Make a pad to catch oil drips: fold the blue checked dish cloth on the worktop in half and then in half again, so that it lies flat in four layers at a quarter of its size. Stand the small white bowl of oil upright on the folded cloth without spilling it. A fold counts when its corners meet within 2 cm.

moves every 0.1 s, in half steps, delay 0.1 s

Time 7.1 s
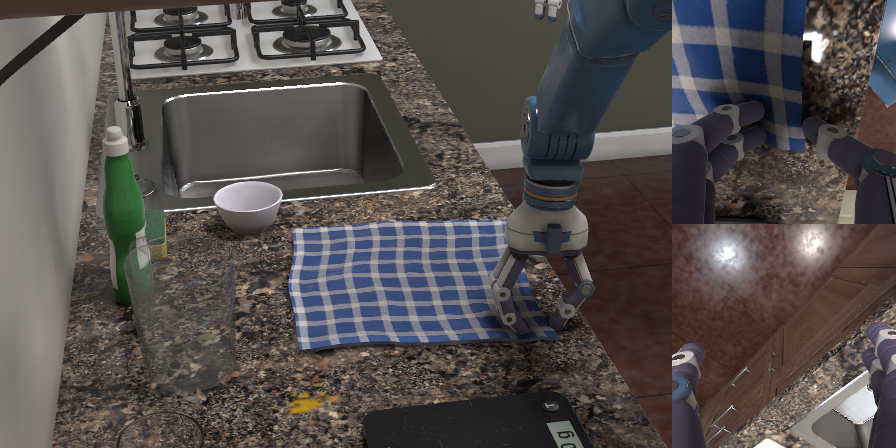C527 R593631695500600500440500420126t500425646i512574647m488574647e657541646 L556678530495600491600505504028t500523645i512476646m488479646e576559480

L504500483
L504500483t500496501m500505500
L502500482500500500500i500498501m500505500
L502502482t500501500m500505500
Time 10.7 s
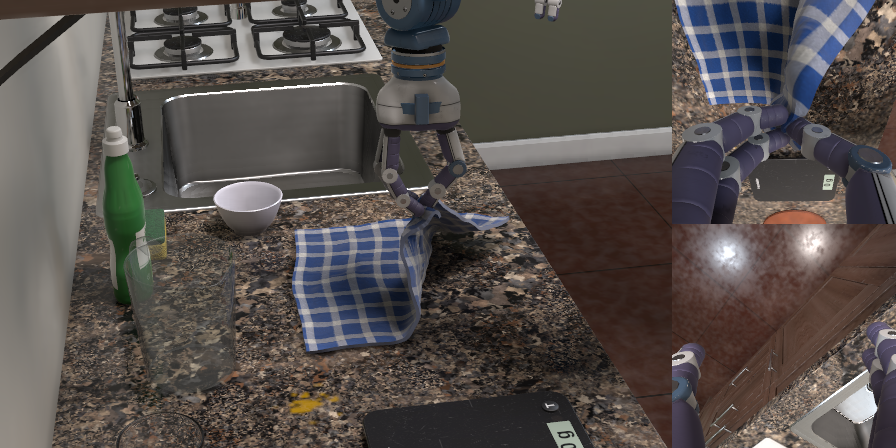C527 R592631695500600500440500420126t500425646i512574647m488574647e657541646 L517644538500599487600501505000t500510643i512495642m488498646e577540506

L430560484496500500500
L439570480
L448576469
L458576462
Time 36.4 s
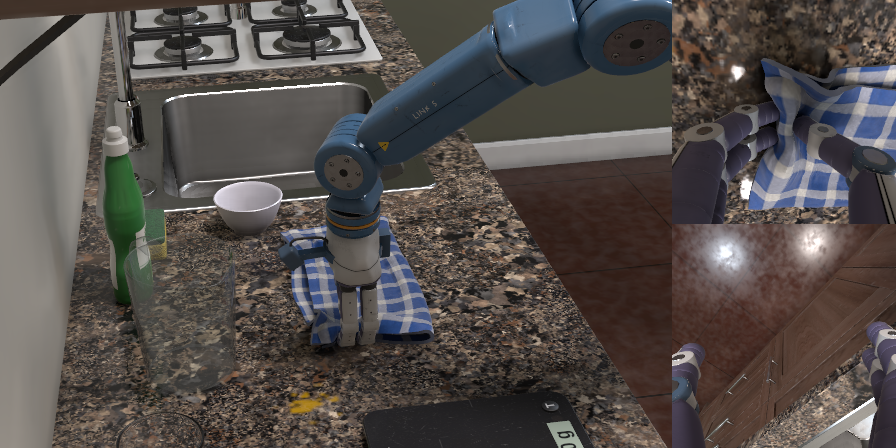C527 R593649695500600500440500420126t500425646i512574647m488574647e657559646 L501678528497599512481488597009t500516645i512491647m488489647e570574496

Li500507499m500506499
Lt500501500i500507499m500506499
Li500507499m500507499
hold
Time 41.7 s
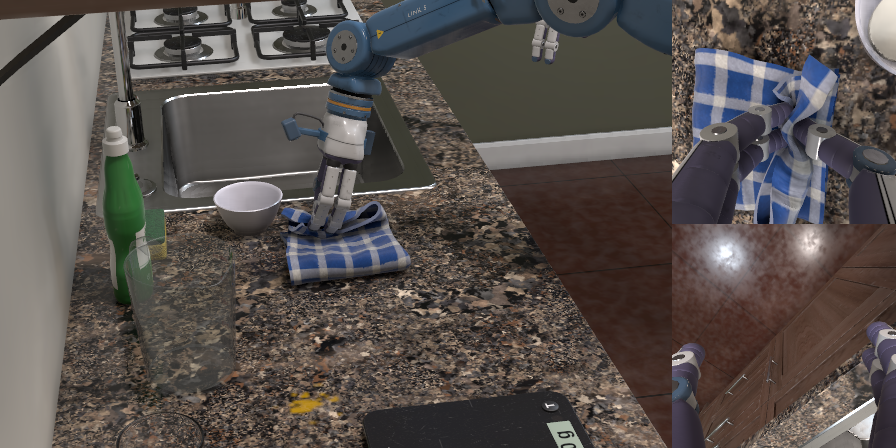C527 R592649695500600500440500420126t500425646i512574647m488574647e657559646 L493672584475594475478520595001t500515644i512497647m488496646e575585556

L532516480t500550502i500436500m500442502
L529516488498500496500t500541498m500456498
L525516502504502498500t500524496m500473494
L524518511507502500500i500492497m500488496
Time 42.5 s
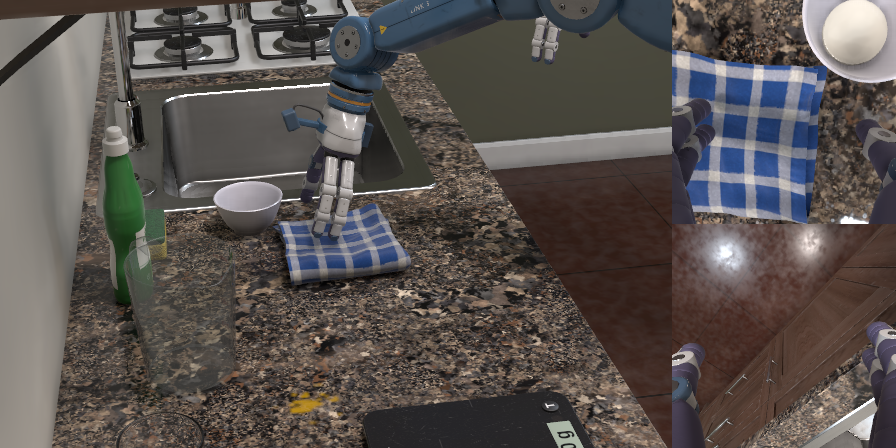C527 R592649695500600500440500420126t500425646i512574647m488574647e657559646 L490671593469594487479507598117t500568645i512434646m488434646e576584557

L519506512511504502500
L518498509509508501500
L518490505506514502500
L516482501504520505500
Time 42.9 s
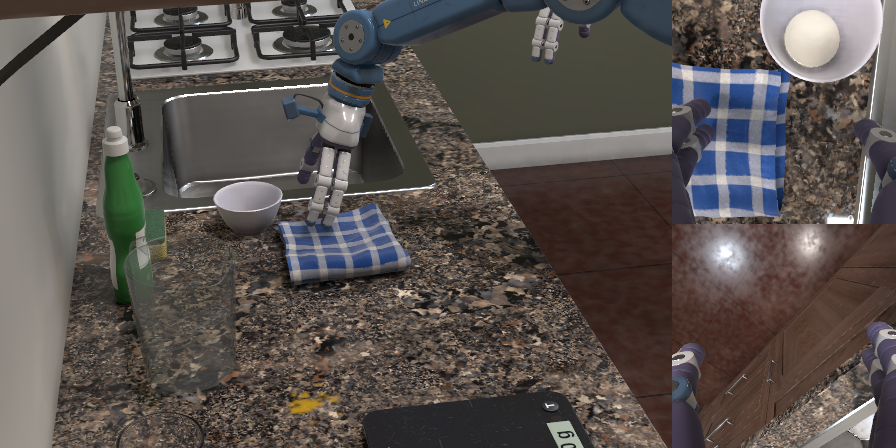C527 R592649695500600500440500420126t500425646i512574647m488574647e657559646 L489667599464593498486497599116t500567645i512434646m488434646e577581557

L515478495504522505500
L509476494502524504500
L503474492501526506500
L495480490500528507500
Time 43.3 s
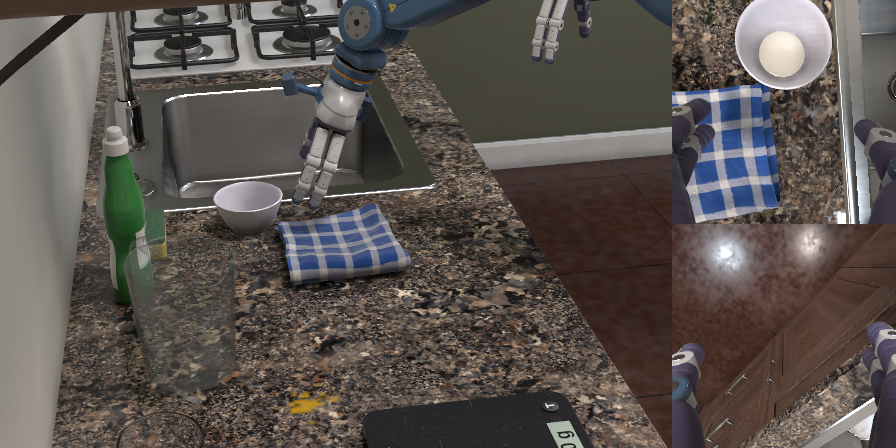C527 R592649695500600500440500420126t500425646i512574647m488574647e657559646 L487659601458590509506493600116t500567645i512434646m488434646e578574554

L488484485499528509500
L483490482499528509500
L480494480500528512500
L478498479500528512500
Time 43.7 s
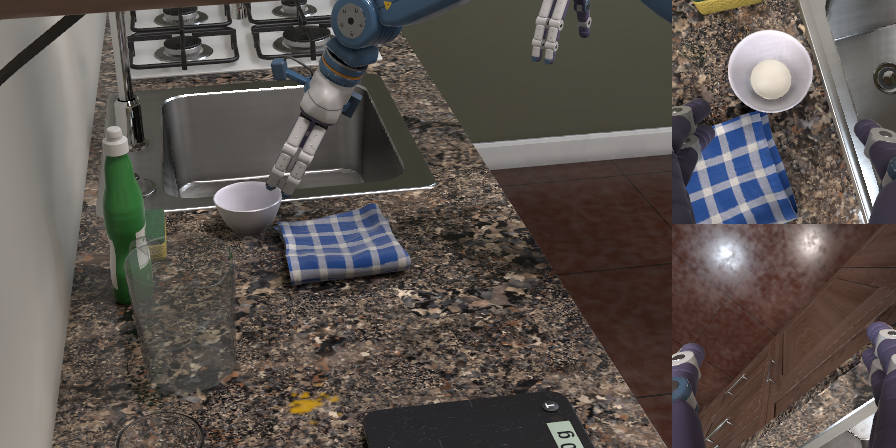C527 R592649695500600500440500420126t500425646i512574647m488574647e657559646 L481657600454587517525494597116t500567645i512434646m488434646e576572549

L479500482500526512500
L479506484500526512500
L480514487500526512500
L482522491500522512500
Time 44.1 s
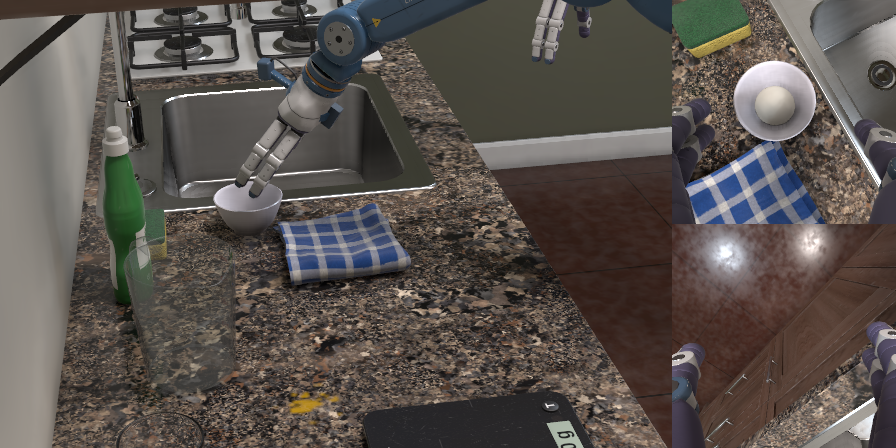C527 R592649695500600500440500420126t500425646i512574647m488574647e657559646 L474656599451583527544497590116t500567645i512434646m488434646e573575545

L487530494501520510500
L493536496502516508500
L499544497501514506500
L510538495499508502500
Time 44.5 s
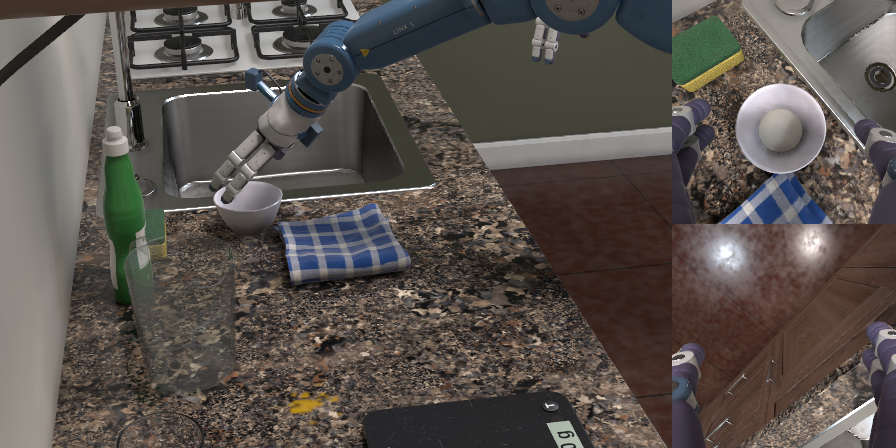C527 R592649695500600500440500420126t500425646i512574647m488574647e657559646 L468661600448578534554499584116t500567645i512434646m488434646e570583545

L520528491
hold
hold
hold
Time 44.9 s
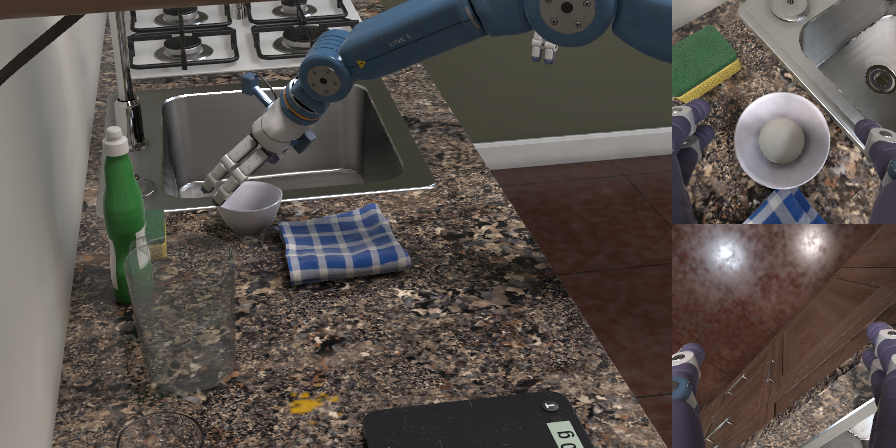C527 R592649695500600500440500420126t500425646i512574647m488574647e657559646 L467661601446577535556500583116t500567645i512434646m488434646e570584545

hold
L536524485490502494500t500491500i500509500m500509500
L543520485483506494500t500488500i500513500m500512500
L546516484474514496500t500489500i500513500m500512500
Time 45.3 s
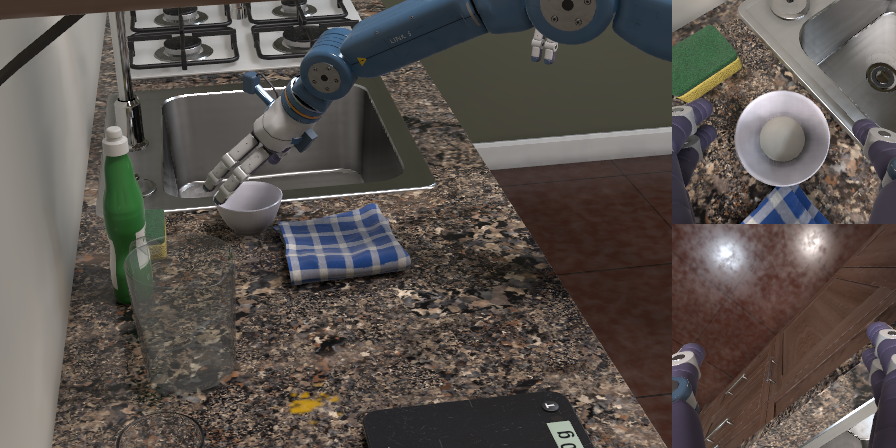C527 R592649695500600500440500420126t500425646i512574647m488574647e657559646 L468660601447578533557504582103t500560645i512441646m488441647e571582546

L546518484471520498500t500493500i500513500m500512500
L544518483469524497500t500495500i500513500m500512500
L544520483468526498500t500496500i500513500m500512500
L544518483468528498500t500494500i500513500m500512500
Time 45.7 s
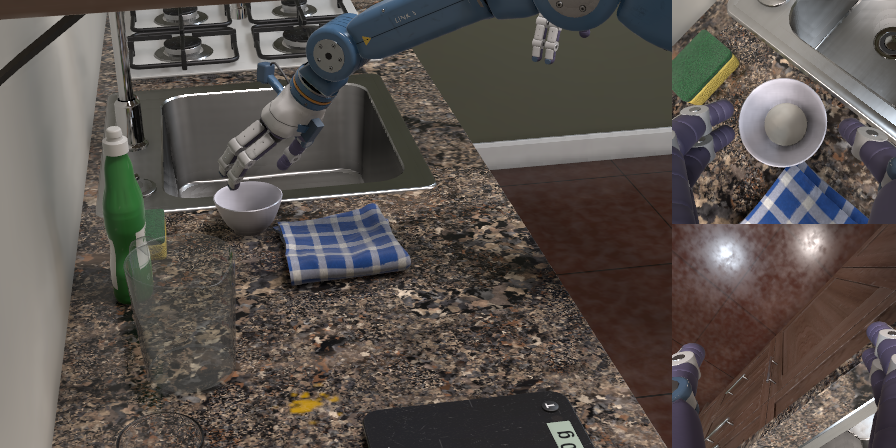C527 R592649695500600500440500420126t500425646i512574647m488574647e657559646 L471659600449582525569522569080t500553645i512456646m488455646e572580548

L544520483469528497500t500492500i500512500m500512500
L541518484469528497500t500490500i500512500m500512500
L540518483469528497500t500490500i500510500m500512500
L540520483469528497500t500491500i500505500m500505500
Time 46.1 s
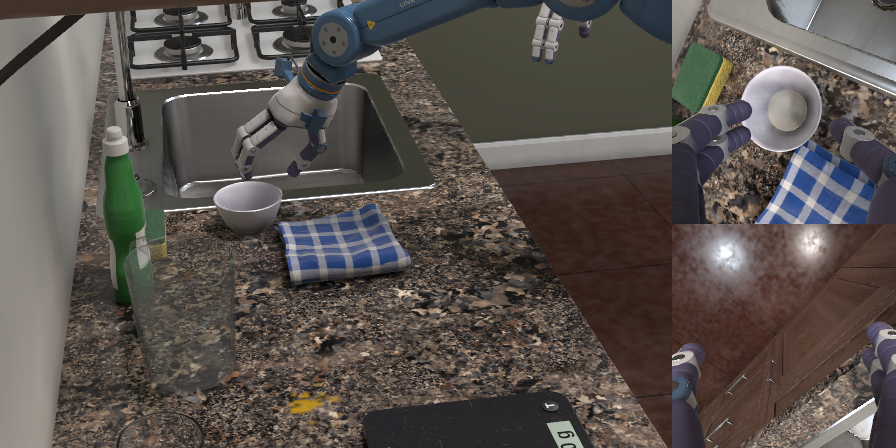C527 R592649695500600500440500420126t500425646i512574647m488574647e657559646 L475658600452586518581535547057t500543645i512470646m488468647e574578549

L542522482472528496500t500488500i500503500m500505500
L542522482472530496500t500488500
L540520483470530495500t500497500i500504500m500504500
L540520483470530495500t500489497i500511497m500511497
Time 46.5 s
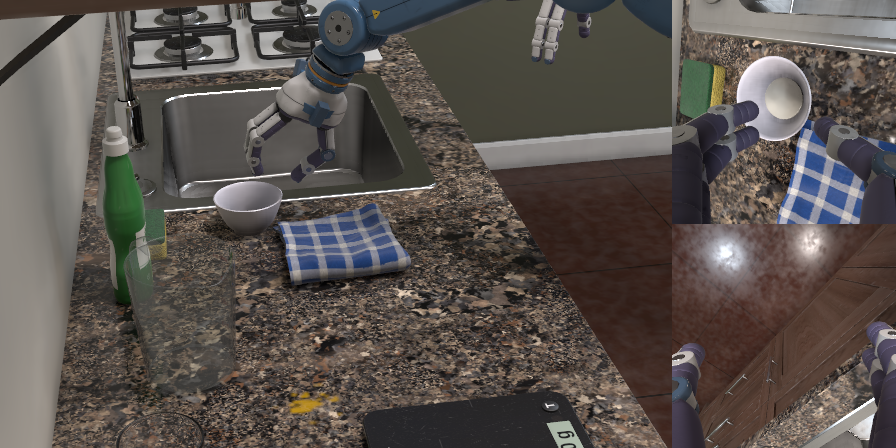C527 R592649695500600500440500420126t500425646i512574647m488574647e657559646 L478658599454588512588543521041t500531645i512473646m488473647e575577551

L540522483471530493500t500496499i500503499m500503499
L540522483471530493500t500486497i500507498m500508498
L541524481471530493500t500501502i500494502m500494502
L542524479472530492500
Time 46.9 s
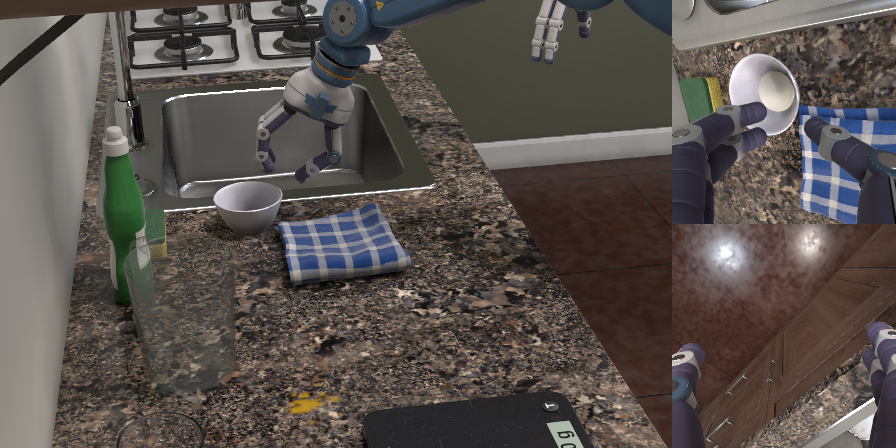C527 R592649695500600500440500420126t500425646i512574647m488574647e657559646 L481658599456590505589544493026t500522644i512479645m488479645e576577553

L541524481472530492500t500506502
L541526481472532492500
L541528481470532491500m500499500
L539528480471532489500
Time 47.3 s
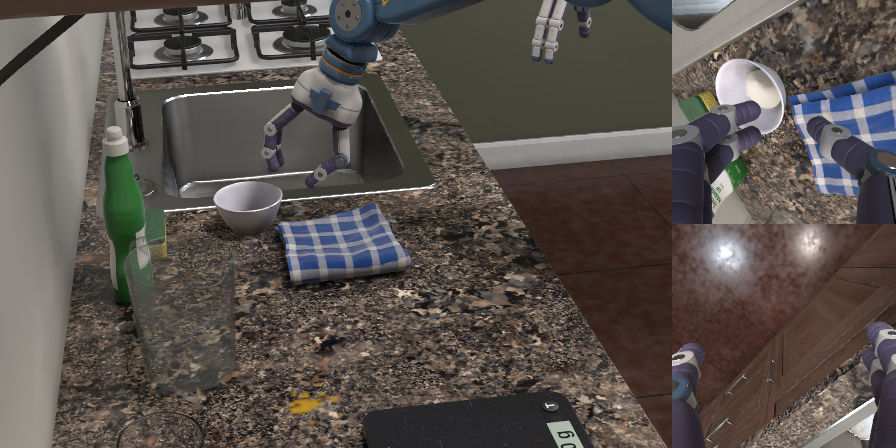C527 R592649695500600500440500420126t500425646i512574647m488574647e657559646 L484659598458591499586539465038t500528646i512473647m488473647e577577555

L539528480471532489500
L540530478473532487500
L543532477473532487500
L543536477473530487500
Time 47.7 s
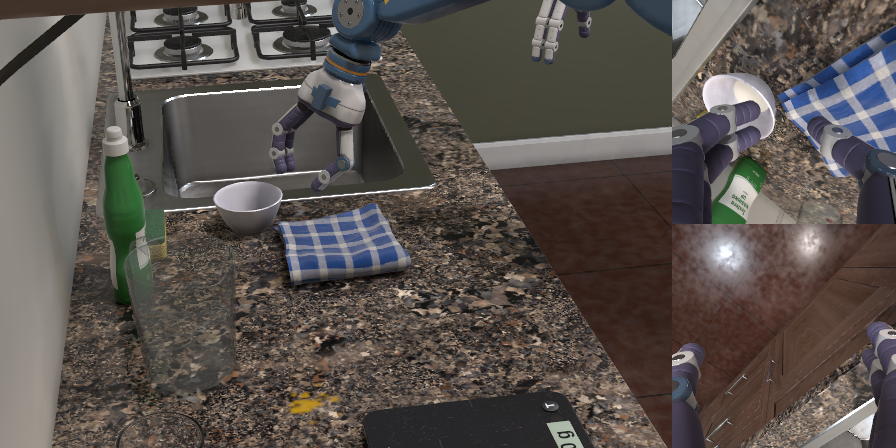C527 R592649695500600500440500420126t500425646i512574647m488574647e657559646 L487661598461592492576527440038t500528646i512473647m488473647e578579557

L543538477471530486500
L544538476472530485500
L544538476473532483500
L543540473471530482500
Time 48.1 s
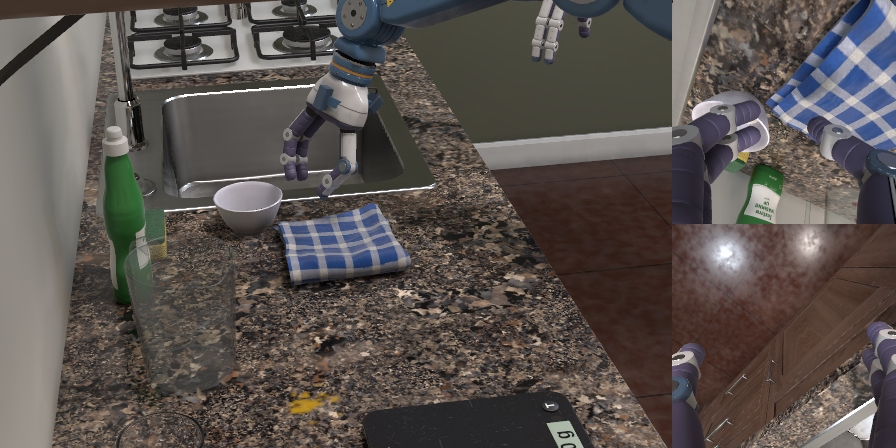C527 R592649695500600500440500420126t500425646i512574647m488574647e657559646 L489663598464592485561512422038t500528646i512473647m488473647e578582560

L544542471471530482500
L546544472474532481500
L546544472476534482500
L545546470477534483500
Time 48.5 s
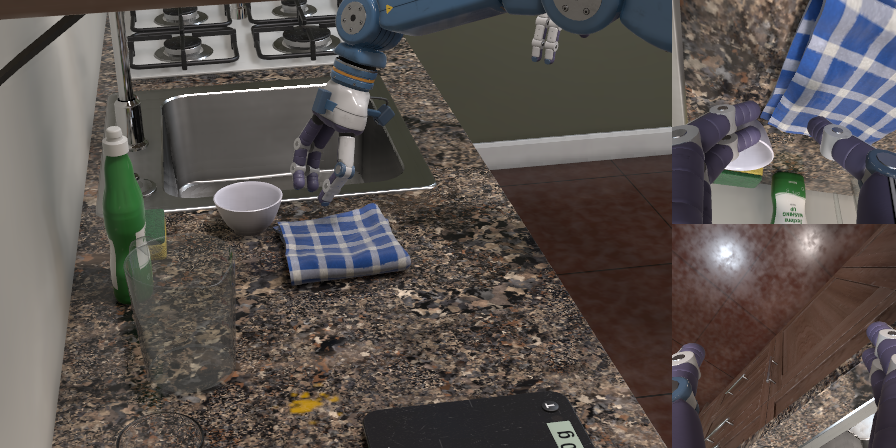C527 R592649695500600500440500420126t500425646i512574647m488574647e657559646 L491666597467592479541494409038t500528646i512473647m488473647e578588562

L545546470482534484500
L544550471485526486500
L542552472488516490500
L539546473
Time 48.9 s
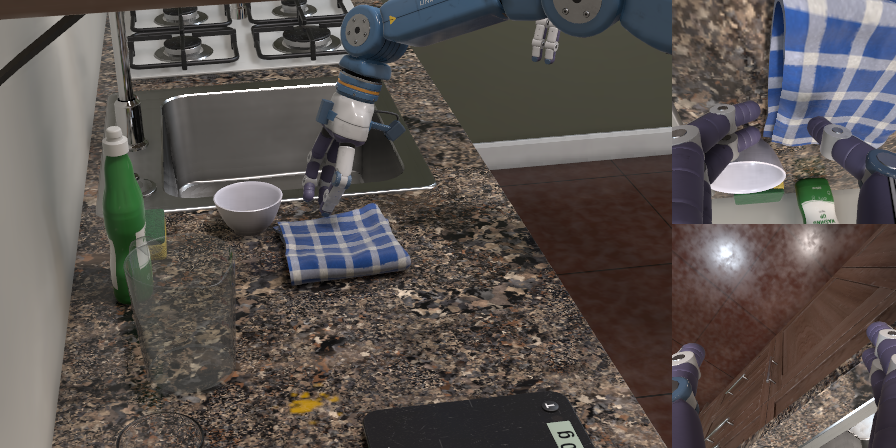C527 R592649695500600500440500420126t500425646i512574647m488574647e657559646 L493672597467592478523486404038t500528646i512473647m488473647e578589562

hold
L536524473495500492500
hold
hold
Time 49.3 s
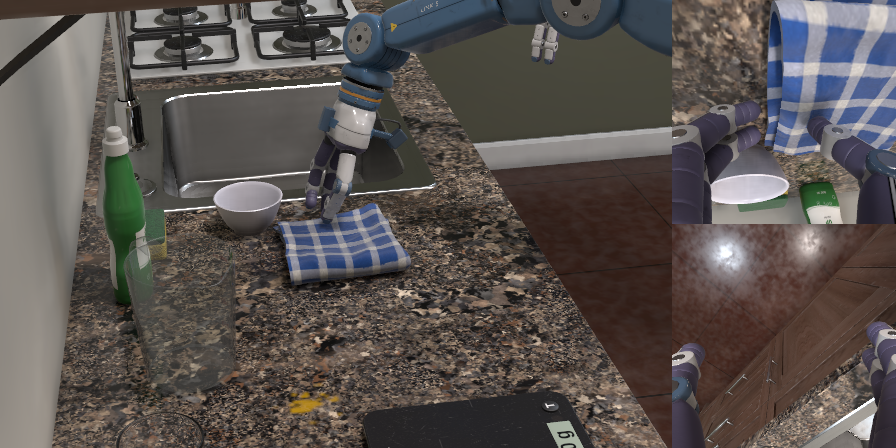C527 R592649695500600500440500420126t500425646i512574647m488574647e657559646 L493672597467592479522486404038t500528646i512473647m488473647e578588562

hold
hold
L534532472
L537536471
L537538471
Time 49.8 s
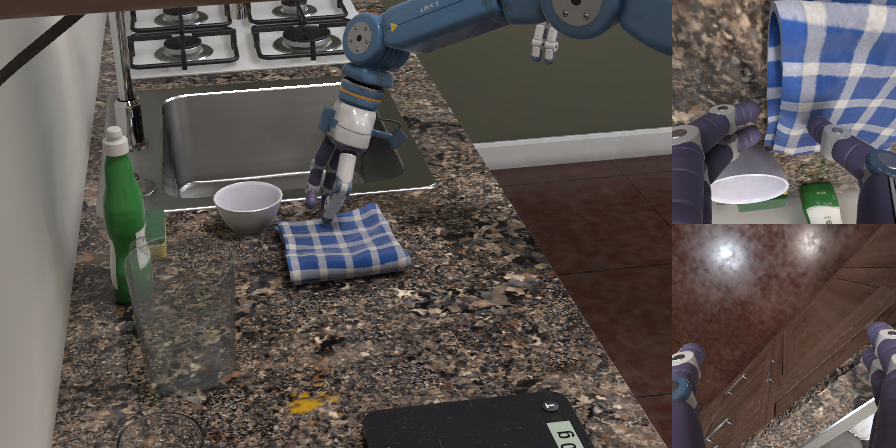C527 R592649695500600500440500420126t500425646i512574647m488574647e657559646 L493674597467592479522486404038t500528646i512473647m488473647e578589562

L536534473
L534532472
L534530472
hold
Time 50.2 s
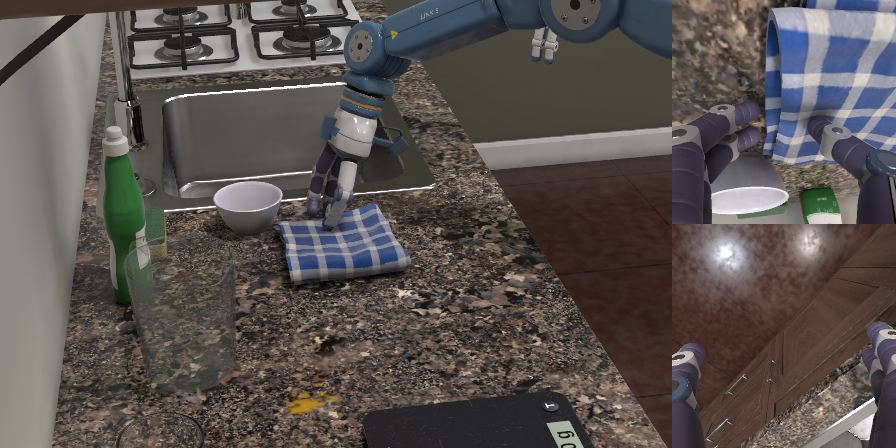C527 R592649695500600500440500420126t500425646i512574647m488574647e657559646 L493676597467592479522485404038t500528646i512473647m488473647e578590562

hold
hold
hold
L534522472494500494500t500495500i500505500m500505500
L535522470
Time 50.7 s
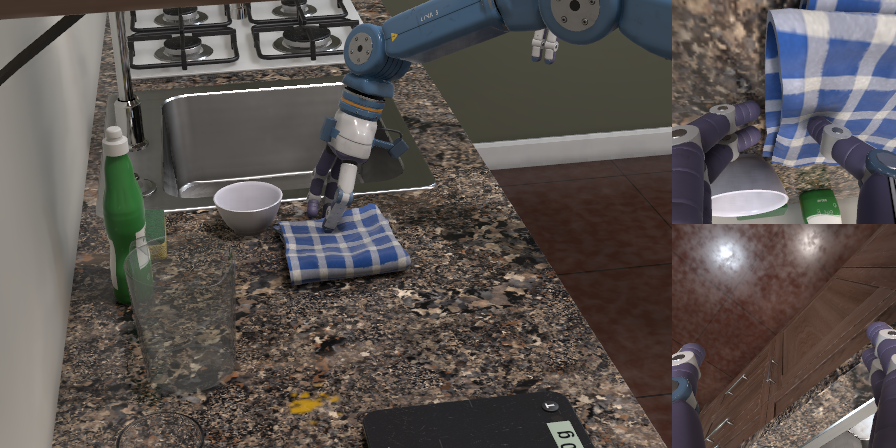C527 R592649695500600500440500420126t500425646i512574647m488574647e657559646 L494676596467592479522485404036t500527646i512474647m488474647e578590562

L533520471499500494500t500495500i500505500m500505500
L530518472504502493500t500495500i500505500m500506500
L527514472504502493500t500495500i500505500m500505500
L524512473506502494500t500495500i500505500m500505500
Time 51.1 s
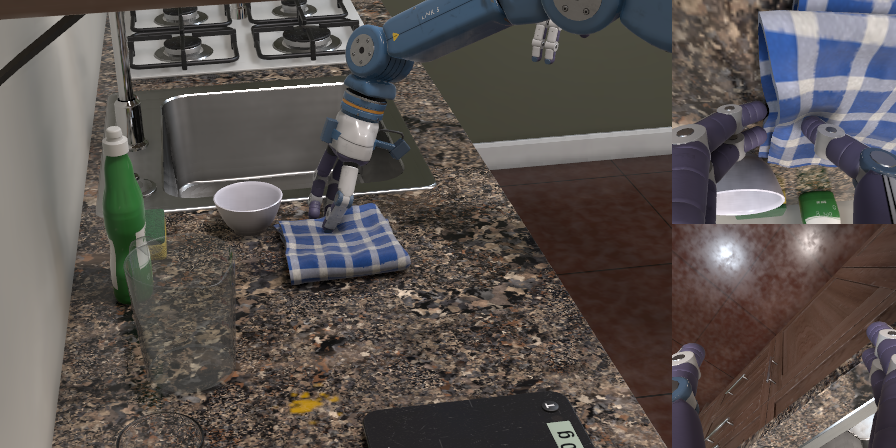C527 R592649695500600500440500420126t500425646i512574647m488574647e657559646 L494675595467593483521490403024t500521646i512480647m488480647e578585560

L523512475506500494500t500494500i500505500m500506500
L521510478506500494500t500494500i500505500m500506500
L519506481508502495500t500495500i500506500m500506500
L517504480508502495500t500494500i500506500m500506500
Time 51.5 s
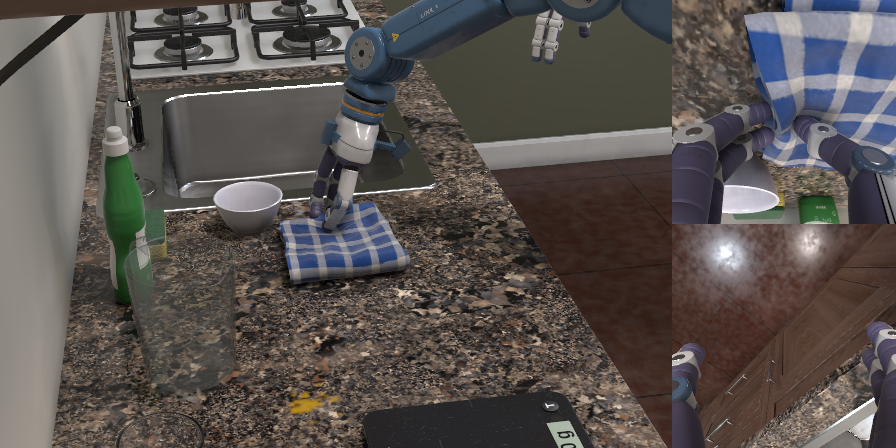C527 R592649695500600500440500420126t500425646i512574647m488574647e657559646 L494675594468594490520496402013t500516646i512485647m488486647e577581557

L515504481507500497500t500494500i500506500m500506500
L513502483507500497500t500494500i500506500m500506500
L512502484504500498500t500493499i500506499m500507499
Lt500493499i500507499m500507499
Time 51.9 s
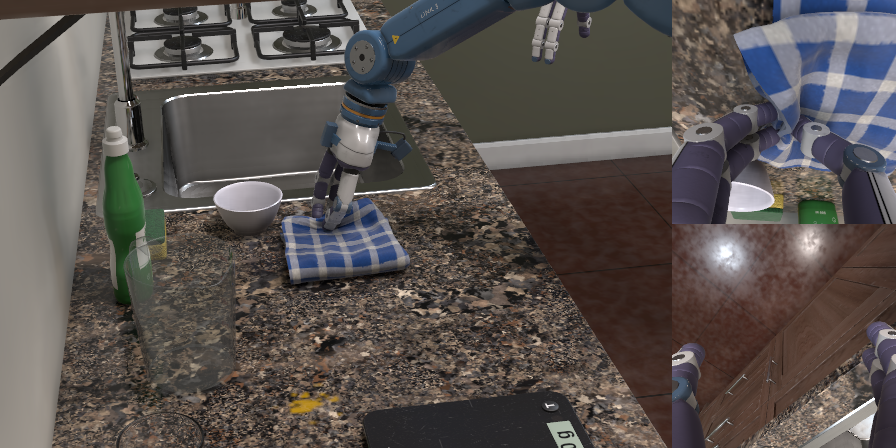C527 R592649695500600500440500420126t500425646i512574647m488574647e657559646 L494675592469595495519502402004t500511647i512490648m488491648e576578554

L511502490t500497499i500507499m500507499
Li500508499m500508499
L511500490t500491496i500507497m500507497
Lt500478489i500515492m500515492
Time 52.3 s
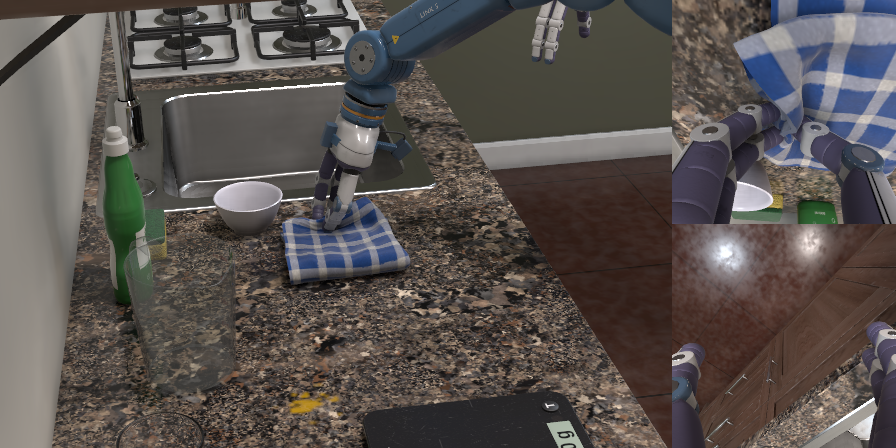C527 R592649695500600500440500420126t500425646i512574647m488574647e657559646 L494674592469595495520502402002t500512647i512492648m488494648e576577554

Lt500468482i500523487m500523487
Lt500466479i500525486m500525485
hold
hold
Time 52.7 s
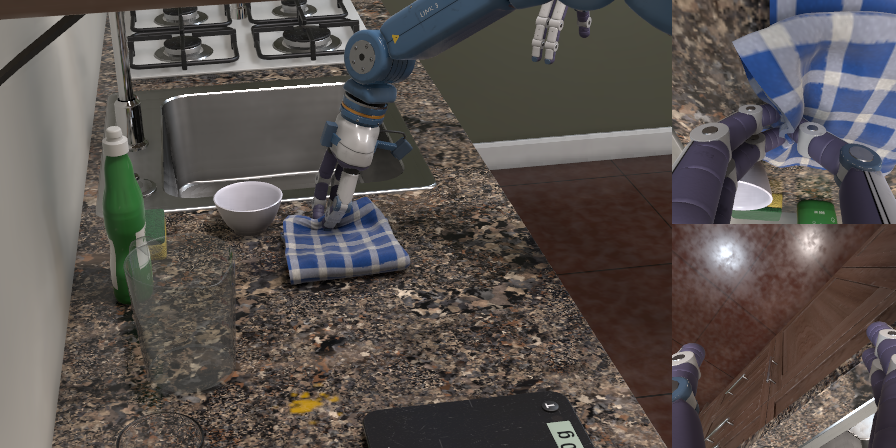C527 R592649695500600500440500420126t500425646i512574647m488574647e657559646 L494674592469595495520502402000t500509646i512493647m488495647e576577554

L511484486
L511466479499500497500
L510450469500500496500
L514446459500500496500
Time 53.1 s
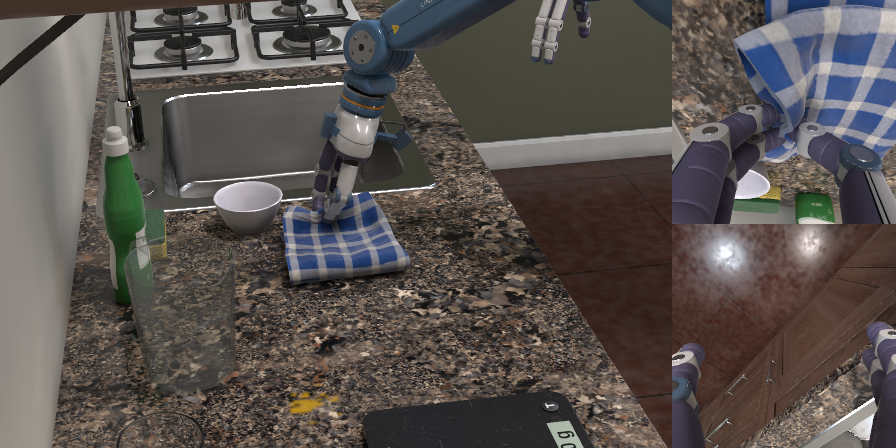C527 R592649695500600500440500420126t500425646i512574647m488574647e657559646 L495668590470595496519502402000t500509646i512493647m488495647e577572551

L516448449500500496500
L517456440500500493500
L514464433
L512472432500498496500
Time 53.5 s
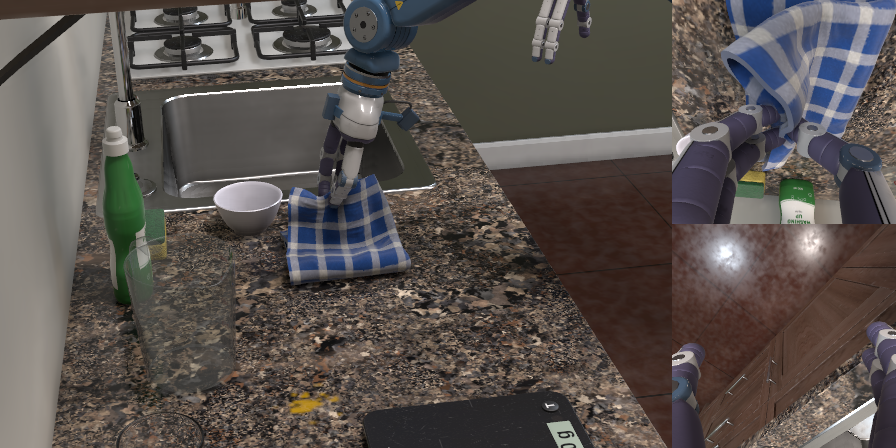C527 R592649695500600500440500420126t500425646i512574647m488574647e657559646 L498659579474596497519502402000t500509646i512493647m488495647e578562541

L514480438
L513486446
L510494466
L505496484
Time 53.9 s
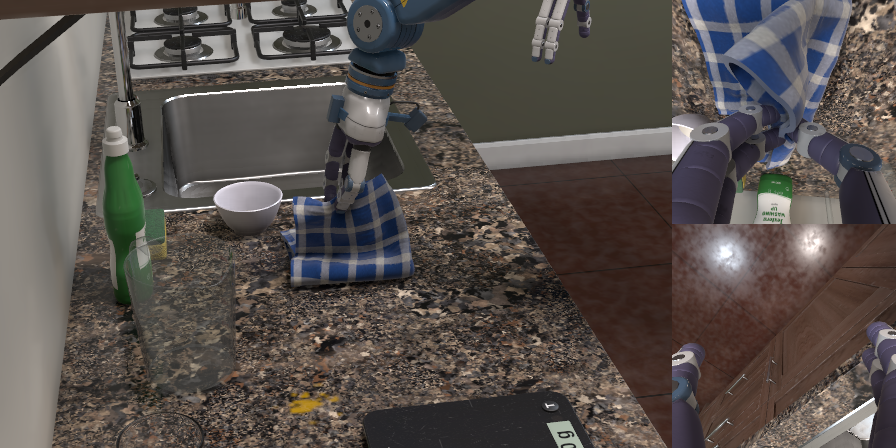C527 R592649695500600500440500420126t500425646i512574647m488574647e657559646 L499656569475597498519503402000t500509646i512493647m488495647e579557532

hold
hold
hold
L504498493
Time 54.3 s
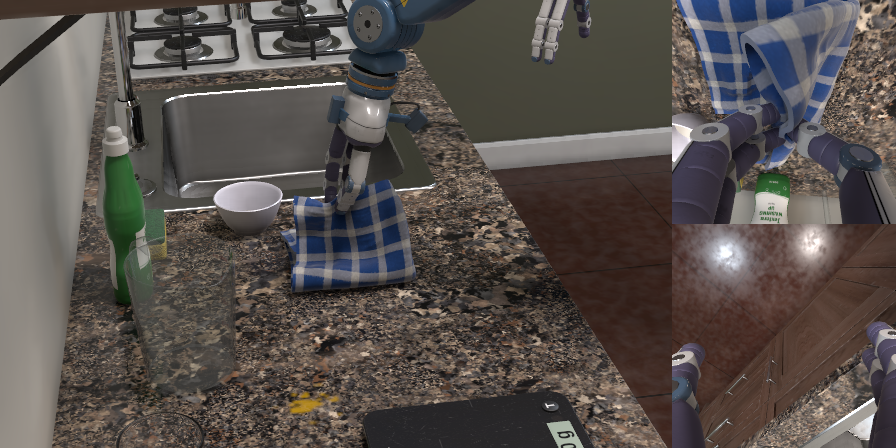C527 R592649695500600500440500420126t500425646i512574647m488574647e657559646 L499656569475597497519502402000t500509646i512493647m488495647e579558532

hold
hold
hold
hold
L501502510
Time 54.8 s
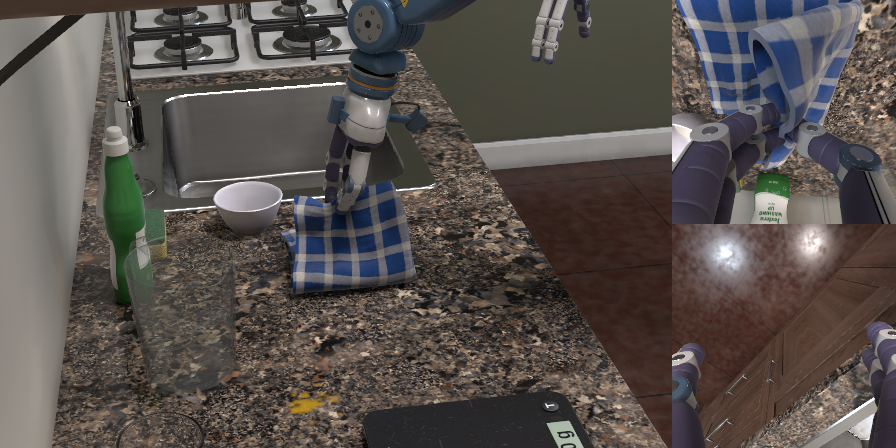C527 R592649695500600500440500420126t500425646i512574647m488574647e657559646 L499656569475597497519502402000t500509646i512493647m488495647e579558532

L496508526498500499500
L492516538497500501500
L495522542
L496530540
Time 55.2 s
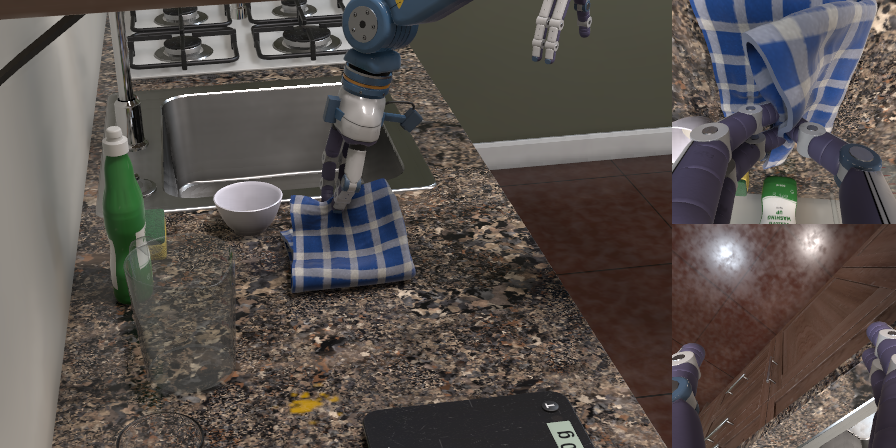C527 R592649695500600500440500420126t500425646i512574647m488574647e657559646 L498659576475597496519501402000t500509646i512493647m488495647e577563541

L497534534498500499500
L499540528
L502544523
L504544517
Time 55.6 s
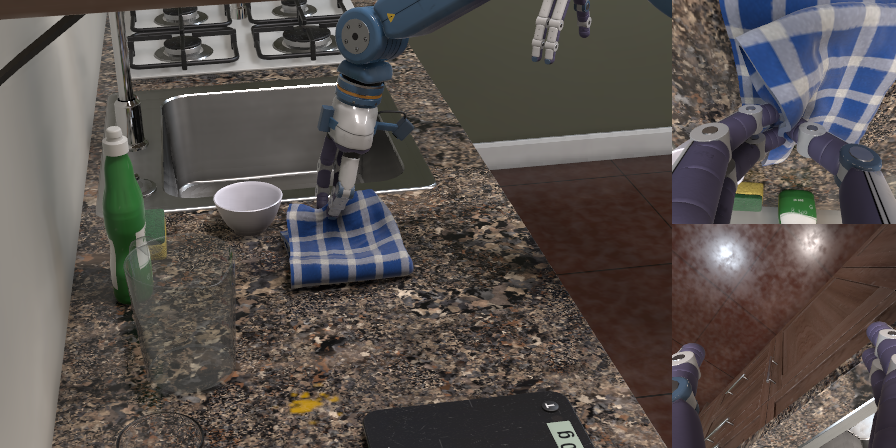C527 R592649695500600500440500420126t500425646i512574647m488574647e657559646 L496667584476597495519500402000t500509646i512493647m488495647e576572548

L505538510499498502500
L506520502
L508506495500500500500
L507498493
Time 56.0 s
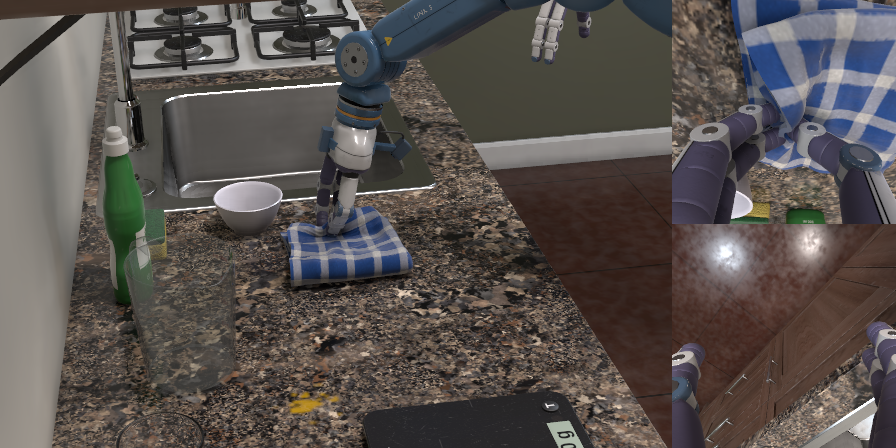C527 R592649695500600500440500420126t500425646i512574647m488574647e657559646 L496674587476597495520500402000t500509646i512493647m488495647e575577551

hold
hold
hold
L512504493t500469481i500524487m500523487
L513504494t500487494i500506497m500505497
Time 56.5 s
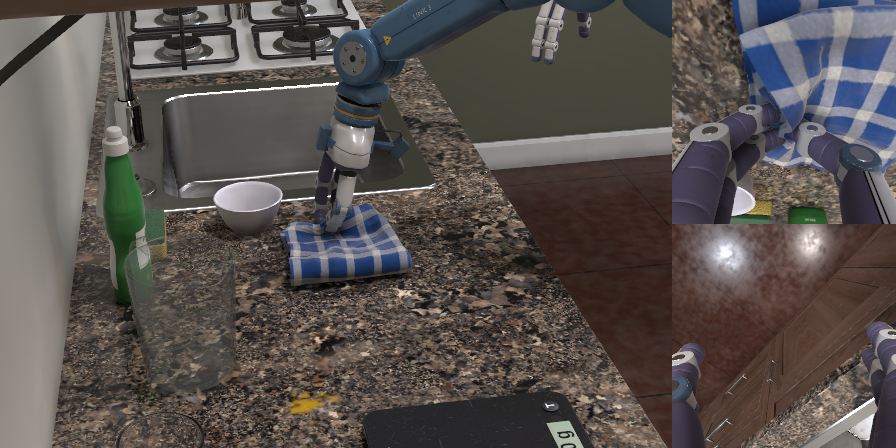C527 R592649695500600500440500420126t500425646i512574647m488574647e657559646 L495673587475597495520500402000t500509646i512493647m488495647e575577551

L515504495497500498500t500527504i500470504m500468504
L514502497t500551502i500450502m500448502
L512502496t500559499i500442498m500439498
L513502494t500542495i500460495m500459495
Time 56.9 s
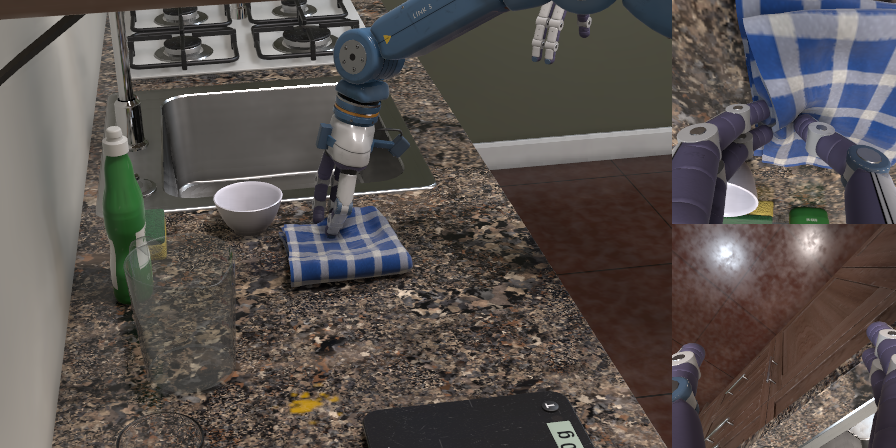C527 R592649695500600500440500420126t500425646i512574647m488574647e657559646 L495673589476597495519499402080t500549650i512452651m488453651e575578552

L515500495t500519495i500481495m500481495
L515494495t500505498i500494498m500495498
L515482495499498497500
L515472495499494497500
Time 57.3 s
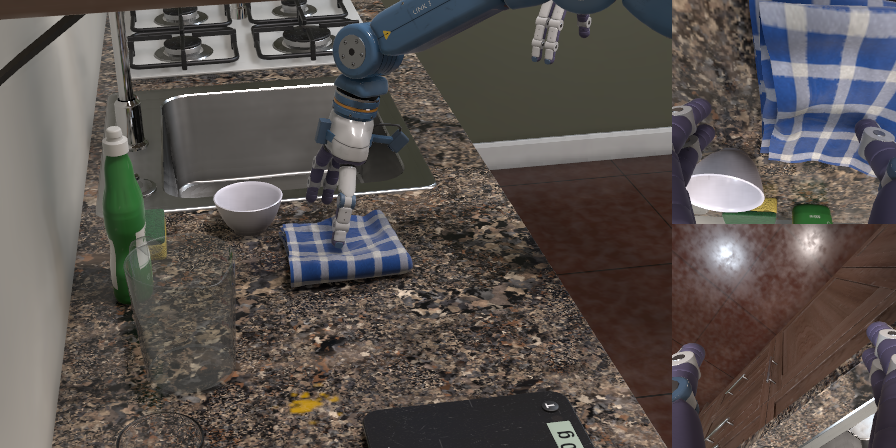C527 R592649695500600500440500420126t500425646i512574647m488574647e657559646 L495671590475597495520500402116t500567645i512434646m488434646e576577552

L514472497503482499500
L513482494509472501500
L509488494514466504500
L507490493516466505500
